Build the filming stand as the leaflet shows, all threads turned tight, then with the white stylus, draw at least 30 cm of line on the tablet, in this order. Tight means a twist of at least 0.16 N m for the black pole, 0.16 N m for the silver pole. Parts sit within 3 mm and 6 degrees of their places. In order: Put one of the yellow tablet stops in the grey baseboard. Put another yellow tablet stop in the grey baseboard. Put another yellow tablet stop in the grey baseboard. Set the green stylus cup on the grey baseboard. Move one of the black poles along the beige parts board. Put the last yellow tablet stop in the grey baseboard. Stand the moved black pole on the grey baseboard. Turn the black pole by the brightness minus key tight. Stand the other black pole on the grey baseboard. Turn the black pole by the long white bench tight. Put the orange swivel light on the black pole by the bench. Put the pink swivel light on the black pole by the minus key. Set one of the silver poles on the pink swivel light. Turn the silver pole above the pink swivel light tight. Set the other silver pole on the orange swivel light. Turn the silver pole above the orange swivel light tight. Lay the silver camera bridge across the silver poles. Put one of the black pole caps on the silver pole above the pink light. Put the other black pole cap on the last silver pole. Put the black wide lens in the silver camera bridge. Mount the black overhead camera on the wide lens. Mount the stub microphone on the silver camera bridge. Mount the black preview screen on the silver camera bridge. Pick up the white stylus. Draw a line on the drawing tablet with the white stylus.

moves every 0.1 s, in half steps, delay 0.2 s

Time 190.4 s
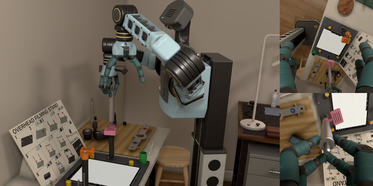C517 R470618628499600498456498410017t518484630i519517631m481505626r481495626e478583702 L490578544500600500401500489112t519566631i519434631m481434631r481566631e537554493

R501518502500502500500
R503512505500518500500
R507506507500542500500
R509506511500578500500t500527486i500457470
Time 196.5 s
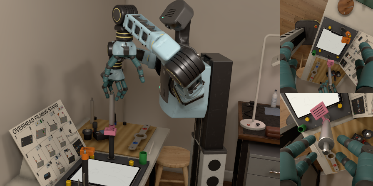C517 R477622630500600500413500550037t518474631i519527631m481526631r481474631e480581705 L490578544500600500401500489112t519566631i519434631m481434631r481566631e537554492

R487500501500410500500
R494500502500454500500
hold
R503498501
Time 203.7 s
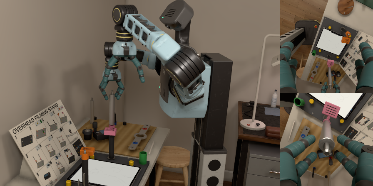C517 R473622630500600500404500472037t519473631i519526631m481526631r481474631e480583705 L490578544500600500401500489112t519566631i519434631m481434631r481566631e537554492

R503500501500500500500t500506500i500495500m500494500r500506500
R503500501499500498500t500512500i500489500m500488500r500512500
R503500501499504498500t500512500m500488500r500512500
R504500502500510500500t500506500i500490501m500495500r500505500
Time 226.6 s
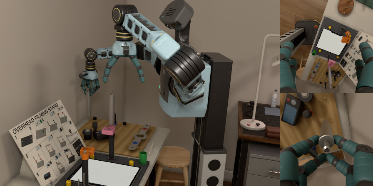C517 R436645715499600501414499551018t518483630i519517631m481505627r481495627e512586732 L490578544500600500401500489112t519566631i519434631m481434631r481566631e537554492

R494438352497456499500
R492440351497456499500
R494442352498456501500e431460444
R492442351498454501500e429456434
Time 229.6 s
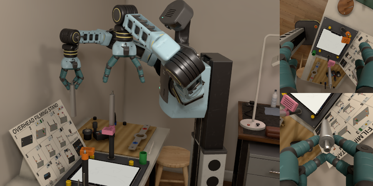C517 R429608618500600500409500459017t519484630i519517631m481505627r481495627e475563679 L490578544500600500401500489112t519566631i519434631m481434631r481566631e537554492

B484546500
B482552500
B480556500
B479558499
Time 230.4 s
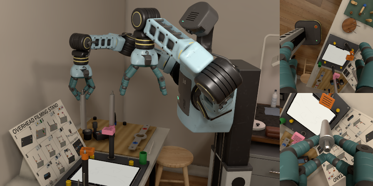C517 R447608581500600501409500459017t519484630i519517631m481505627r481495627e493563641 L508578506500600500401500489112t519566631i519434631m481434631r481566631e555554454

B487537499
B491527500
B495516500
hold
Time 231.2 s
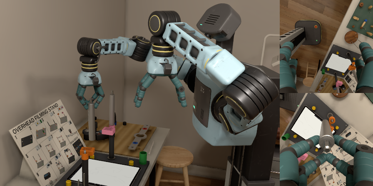C517 R457608558500600501409500459017t519483630i519517631m481505627r481495627e504564619 L519578483500600500401500489112t519566631i519434631m481434631r481566631e565554432

hold
hold
hold
hold
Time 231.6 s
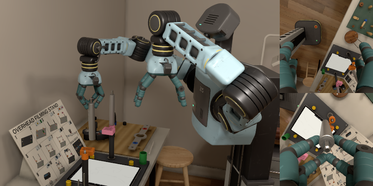C517 R458608558500600501409500459017t519483630i519517631m481505627r481495627e504564619 L519578483500600500401500489112t519566631i519434631m481434631r481566631e565554432

hold
R504498502
hold
hold
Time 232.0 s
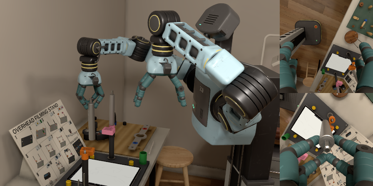C517 R458608558500600501409500459017t519483630i519517631m481505627r481495627e504564619 L519578483500600500401500489112t519566631i519434631m481434631r481566631e565554432

R494502499i501457468
R486506497498500501500i501457468
R479512492497500502500i501457468
R475518490495500503500i501457468
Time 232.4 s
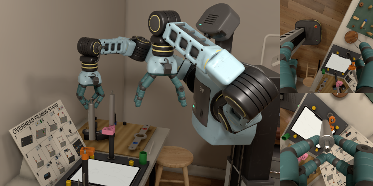C517 R457608558500600501409500459017t519483630i519517631m481505627r481495627e504564619 L519578483500600500401500489112t519566631i519434631m481434631r481566631e565554431

R479526492i501457468
R485532495498500504500i501457468
R493534500i501457468
R498534501i501456468
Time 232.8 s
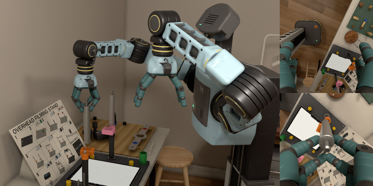C517 R453612556499600499409498459017t519483630i519517631m481505627r481495627e502566616 L519578483500600500401500489112t519566631i519434631m481434631r481566631e565554432

R501530502i501456468
R502526503i501456468
R502522503i501456468
R504520502i501456468
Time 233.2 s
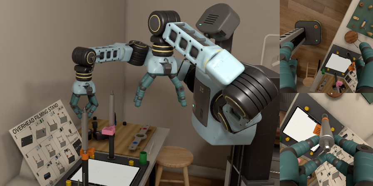C517 R452618556497600498409497459017t519483630i519517631m481505627r481495627e501568616 L519578483500600500401500489112t519566631i519434631m481434631r481566631e565554431

R506514501500514500500i501456468
R509506504500534500500t500527487i501457469
R515504505500568500500i501457469
R519506504499600498500i501457469
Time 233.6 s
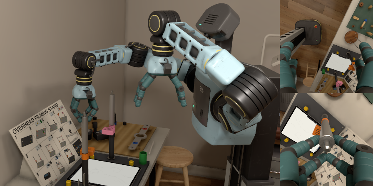C517 R452621556497600498408497461017t518483630i519517631m481505627r481495627e501570617 L519578483500600500401500489112t519566631i519434631m481434631r481566631e565554431

R524506501499624498500i501456469e507482503
R527504497500636500500i501457469
R525504491500638500500i501457469
R523504488500638500500i501456469
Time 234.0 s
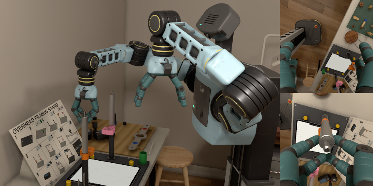C517 R454621556497600499400497501017t518484630i519517631m481505627r481495627e502568618 L519578483500600500401500489112t519566631i519434631m481434631r481566631e565554431

R518506484500638500500i501456468
R516504480499640498500i501456468
R509504477499640498500i501457468e501486464
R505506478501638497500i501457468e501486461
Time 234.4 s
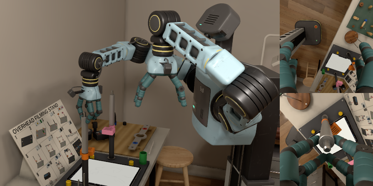C517 R458621554496600501433497574017t518483630i519517631m481505627r481495627e503565617 L519578483500600500401500489112t519566631i519434631m481434631r481566631e565554432

R499506477501638497500i501457468e502488458
R495504477500638500500i501457469
R490506480500640500500i501457469
R486506483500640500500i501457469
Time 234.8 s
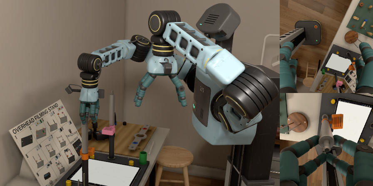C517 R459621550499600503520497598017t518483630i519517631m481505627r481495627e503562611 L519578483500600500401500489112t519566631i519434631m481434631r481566631e565554431

R482504487499638498500i501457469
R480506491497638499500i502457469
R479506497497638499500i502457468
R479506501498640501500i502457468e502496477
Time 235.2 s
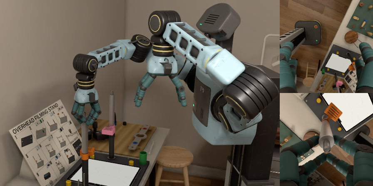C517 R456621547501600503586497551017t518483630i519517631m481505627r481495627e503561605 L519578483500600500401500489112t519566631i519434631m481434631r481566631e565554431

R478506507500640500500i502457468e504496481
R479506511500640500500i502457469e505494485
R481504515497638499500i502457468
R484504520498638501500i502457468
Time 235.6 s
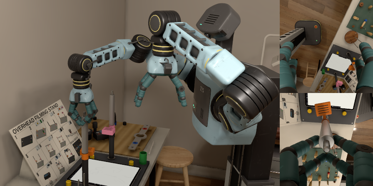C517 R452621546502600501595498470017t518483630i519517631m481505627r481495627e504561601 L519578483500600500401500489112t519566631i519434631m481434631r481566631e565554431

R489506524498638501500i502457468e499498517
R495506525498640501500i502457468
R500506526498640501500i502457468
R503506527498638501500i502457468
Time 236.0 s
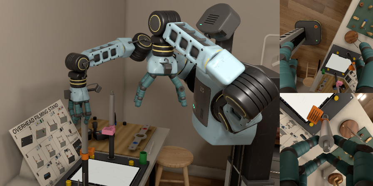C517 R449621549502600499552498415017t518483630i519517631m481505627r481495627e505559601 L519578483500600500401500489112t519566631i519434631m481434631r481566631e565554432

R504506521498606501500i502457468
R504506514500562500500i502457468
R503506508500524500500i502457468
Ri502457468
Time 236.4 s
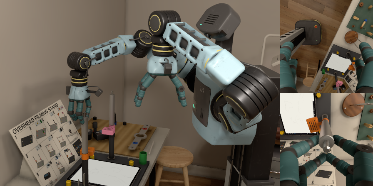C517 R449621553500600497473497404017t518483630i519517631m481505627r481495627e506556605 L519578483500600500401500489112t519566631i519434631m481434631r481566631e565554432

Ri502457468
Rt500525488i502460472m500474481r500526481
R501506502503496501500t500512496i501479491m500487493r500513493
R502506499504488500500t500499500i500501500m500501500r500499500
R501506497507474500500t500497500i500502500m500503500r500497500
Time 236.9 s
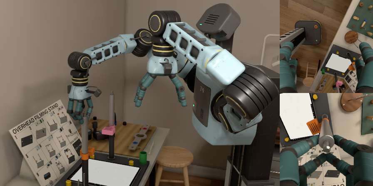C517 R449621554500600497456497410017t518483630i519517631m481505627r481495627e506555605 L519578483500600500401500489112t519566631i519434631m481434631r481566631e565554432

R500506496506458501500t500496500i500504500m500504500r500496500
R500502488503430501500t500491500i500508500m500514502r500487502
R502498485500400500500t500491501i500509500m500516503r500485503
R505498482500378500500t500496501i500505500m500515503r500486503
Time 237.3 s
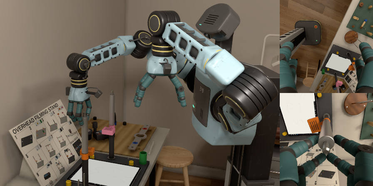C517 R449622553500600500469500405024t518480630i519520631m481508627r481492627e506556603 L519578483500600500401500489112t519566631i519434631m481434631r481566631e565554432

R509500480500368500500r500490502
R511500481500364500500t500501500m500505501
R515500483500364500500
R520498487498364501500m500502500r500498500e496506505
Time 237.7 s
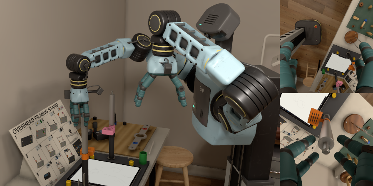C517 R449622549500600501544500410037t518474631i519527631m481524631r481476631e504560602 L519578483500600500401500489112t519566631i519434631m481434631r481566631e565554431

R523498492500364500500e498504508
R524498497500364500500m500501500e499504513
R526500500500366500500
R525500505500366500500
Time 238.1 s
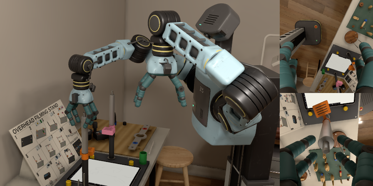C517 R452622546500600500596501471037t518474631i519527631m481526631r481474631e504561603 L519578483500600500401500489112t519566631i519434631m481434631r481566631e565554432

R525500510500364500500
R521498515500364500500
R519500519500364500500
R516500521502366499500
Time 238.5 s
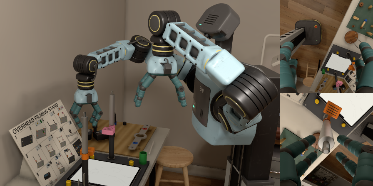C517 R456622547499600500586500550037t518474631i519527631m481526631r481474631e503562607 L519578483500600500401500489112t519566631i519434631m481434631r481566631e565554432

R512500523502366499500e498510523
R505498523500364500500e497510521
R502498525500364500500
R499498524500364500500
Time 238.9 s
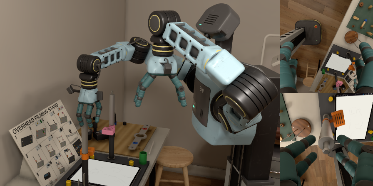C517 R458622550500600500523500597037t518474631i519527631m481526631r481474631e502564612 L519578483500600500401500489112t519566631i519434631m481434631r481566631e565555432

R493500523502364499500
R489500519500364500500
R486500516500366500500
R489500512500398500500
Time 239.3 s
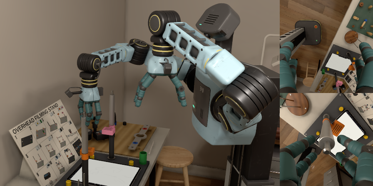C517 R458622554500600500444500583037t518474631i519527631m481526631r481474631e502567617 L519578483500600500401500489112t519566631i519434631m481434631r481566631e565554431

R495498508500442500500
hold
hold
hold
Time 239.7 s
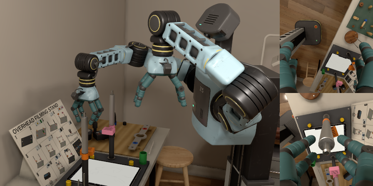C517 R456622555500600500409500541037t518474631i519527631m481526631r481474631e501570617 L519578483500600500401500489112t519566631i519434631m481434631r481566631e565554431

Rt500502500i500498500m500498500r500502500
R501498502t500512500i500488500m500489500r500511500
R501498502500504500500m500489500
R503498501500510500500t500510500i500489500m500489500r500511500
R504498500500526500500t500507497i500489496m500489496r500511496e501492494
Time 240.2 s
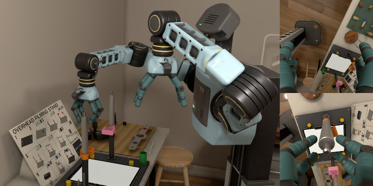C517 R456622555500600500408500540026t518480631i519522631m481521631r481479631e501570618 L519578483500600500401500489112t519566631i519434631m481434631r481566631e565554431

R508500497500546500500t500517491i500472486m500476487r500524487
R513500494500580500500t500527484i500460473m500466476r500534476
R515498490500608500500t500527484i500460473
R515498486500628500500t501529484i500459472m500473481r500527481
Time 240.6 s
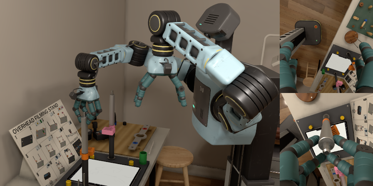C517 R456622555500600500418500557019t518483630i519518631m481506626r481494626e501569617 L519578483500600500401500489112t519566631i519434631m481434631r481566631e565554431

R513498482500634500500e504482481
R509498480498636501500
R503498479498636501500
R499498479498636501500
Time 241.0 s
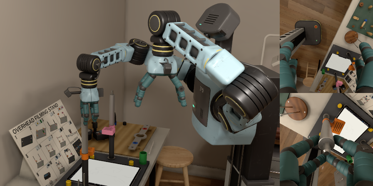C517 R458622552500600501478499598018t519483630i519517631m481505626r481495626e502566615 L519578483500600500401500489112t519566631i519434631m481434631r481566631e565554431

R494498483500638500500
R490498485500638500500
R487498487498636501500e504488469
R485498491499636503500
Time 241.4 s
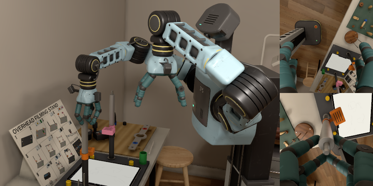C517 R457623548500600500557499582018t519483630i519517631m481505626r481495626e502564611 L519578483500600500401500489112t519566631i519434631m481434631r481566631e565554432

R482498495499636503500
R480498498501636502500
R481498503500636500500
R481498507500636500500
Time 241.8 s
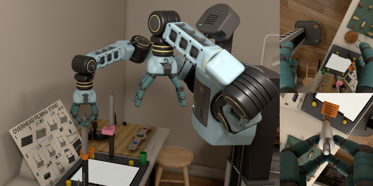C517 R455623547500600500597500524018t519483630i519517631m481505626r481495626e503562606 L519578483500600500401500489112t519566631i519434631m481434631r481566631e565555432

R483496511499636503500
R486496516499636503500
R489498519501638502500e509484492
R494498520500638500500
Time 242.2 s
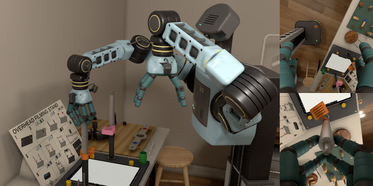C517 R450623547500600500577500436018t519483630i519517631m481505626r481495626e504561603 L519578483500600500401500489112t519566631i519434631m481434631r481566631e565555432

R498498523500636500500
R501498523500636500500
R505498523500628500500
R505498516500592500500
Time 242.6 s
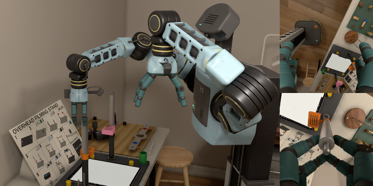C517 R449623551500600500505500400018t519483630i519517631m481505626r481495626e505558603 L519578483500600500401500489112t519566631i519434631m481434631r481566631e565554431

hold
hold
hold
Rt499528486i501459472
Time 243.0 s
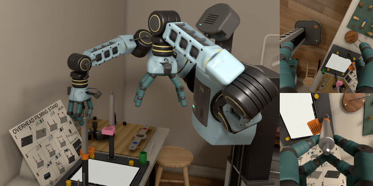C517 R449623553500600500457500410018t519483630i519517631m481505626r481495626e506556604 L519578483500600500401500489112t519566631i519434631m481434631r481566631e565554431

Rt499522490i501467481m500479487r500521487
R503496501500494500500t500508497i500488495m500492496r500508496
R502498499500484500500t501499500i500501500m500501500r500499500
R501498497500470500500t501497500i500503500m500503500r500497500
R500498493500452500500t500496500i500505500m500505500r500495500
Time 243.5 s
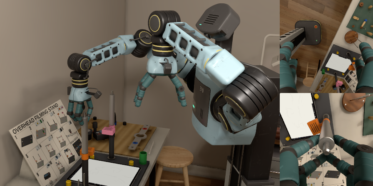C517 R449623553500600500457500410019t518483630i519518631m481505626r481495626e506556604 L519578483500600500401500489112t519566631i519434631m481434631r481566631e565554432

R502498489500420500500t500491500i500508500m500514503r500487503
R502498485500392500500t500491500m500515503r500485503
R505500482500374500500t500496500i500504500m500514503r500486503
R508500483500368500500m500509502r500491502
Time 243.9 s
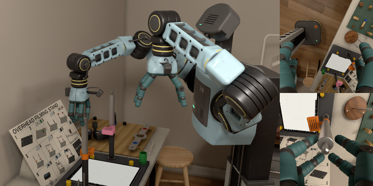C517 R449622551500600500492500400032t519475630i519524631m481514628r481487628e505557603 L519578483500600500401500489112t519566631i519434631m481434631r481566631e565554431

R514500484501364502500t500502501r500494502
R517498486501364502500m500503501
R520498490500364500500e497508502
R522500493500364500500e497506507
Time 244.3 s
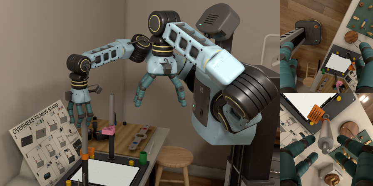C517 R450622548500600500566500425037t519473631i519526631m481525630r481475631e504561603 L519578483500600500401500489112t519566631i519434631m481434631r481566631e565554431

R522500498500364500500
R524500501500366500500m500501500
R523498507500366500500
R522498512500366500500
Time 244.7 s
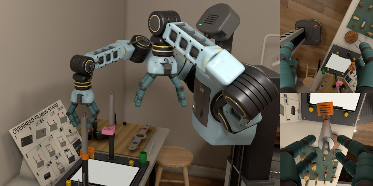C517 R453623546500600500600500497036t519474631i519526631m481526631r481474631e503561604 L519578483500600500401500489112t519566631i519434631m481434631r481566631e565555432

R520498516500364500500
R516498518500364500500
R515500519500364500500e496510524
R511500521502364499500e498510523
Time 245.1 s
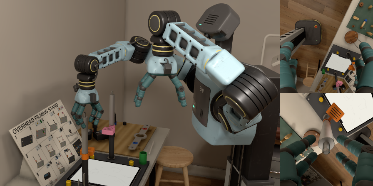C517 R457622548499600500570500571036t519474631i519526631m481526631r481474631e503563609 L519578483500600500401500489112t519566631i519434631m481434631r481566631e565555432

R506500525502364499500e497512521
R501498523502364499500e497518521
R496498524499366498500e496516517
R492500521499366498500
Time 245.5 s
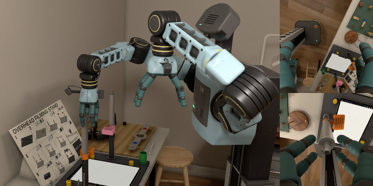C517 R458622551500600500496499600036t519474631i519526631m481526631r481474631e502565614 L519578483500600500401500489112t519566631i519434631m481434631r481566631e565554431

R489500519500366500500
R486500516500372500500
R492500510500410500500
R497498507500452500500
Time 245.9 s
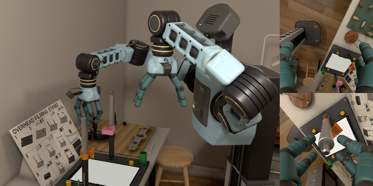C517 R457622554500600500431500573036t519474631i519526631m481526631r481474631e502568617 L519578483500600500401500489112t519566631i519434631m481434631r481566631e565555432

hold
hold
hold
Rt500507500i500494500m500495500r500506500
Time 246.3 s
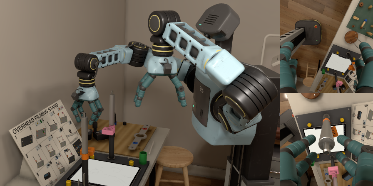C517 R456622555500600500408500540036t519474631i519526631m481526631r481474631e501569617 L519578483500600500401500489112t519566631i519434631m481434631r481566631e565555432

Rt500513500i500488500m500489500r500512500
R501500502500504500500i500488500m500489500r500512500
R503500501500510500500t499506500i500495500m500490500r500505500
R506500501500526500500t499500499i500501500m500496500r500504500
R508500497498546501500t500508497i500490497m500494498r500508497
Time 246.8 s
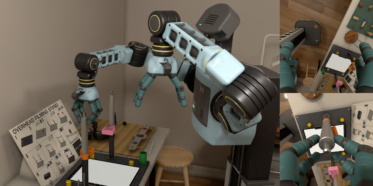C517 R456622555500600500408500540021t519482632i519520632m481519631r481483631e501569617 L519578483500600500401500489112t519566631i519434631m481434631r481566631e565555432

R511500495498580501500t500519492i500473488m500480490r500524489
R515498490500610500500t500528486i500460477m500467479r500535478e505484492
R515498486500628500500t500531483i500457472m500468477r500532476e505480485
R510498482500634500500t500529484i500460474m500473481r500526480e504480481
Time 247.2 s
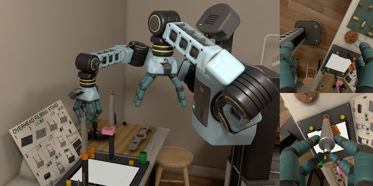C517 R457623555500600500422500562019t518483631i519519631m481510629r481492629e501569617 L519578483500600500401500489112t519566631i519434631m481434631r481566631e565555432

R507498481500636500500t501527486i500462476m500475483r500524483
R503498482498636501500t501526487i500462477m500476484r500523484
R498498482498636501500i500463478m500477485r500522485
R494498483498638501500t500525487
